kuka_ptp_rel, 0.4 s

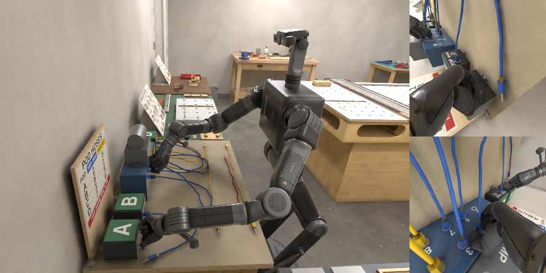R joints 48 12 -50 78 38 -56 -82, 614 1 99, 82 -9 -56, -17 91 -38, 12, tips 18 28 106, 18 66 107, 7 44 73, -10 40 66, -22 39 59. L joints 37 41 -24 59 83 -56 -130, 611 411 41, 74 17 -65, 1 97 26, 0, tips 17 -40 106, 19 -51 108, 6 -44 69, -9 -41 61, -21 -40 55. Torso joints 384. Base. Camera 483 1093 784, -10 -90 -43, -99 9 5

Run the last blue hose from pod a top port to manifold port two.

R: PTP_REL {A1 -1.44, A2 1.24, A3 1.24, A4 7.05, A5 -3.58, A6 -4.19, A7 7.12}
R: GRIP(12.9)
R: SET_thumb({thumb_x -0.9, thumb_y -1.2, thumb_z -0.1})
R: SET_index({index_x -0.7, index_y 1.2, index_z -0.5})
R: SET_middle({middle_x 0.0, middle_y 0.0, middle_z 1.1})
L: PTP_REL {A1 -2.96, A2 1.93, A3 0.94, A4 4.16, A5 0.48, A6 0.45, A7 1.97}
L: GRIP(0.5)
L: SET_thumb({thumb_x -0.3, thumb_y 5.6, thumb_z 1.2})
L: SET_index({index_x -1.1, index_y -6.1, index_z 1.0})
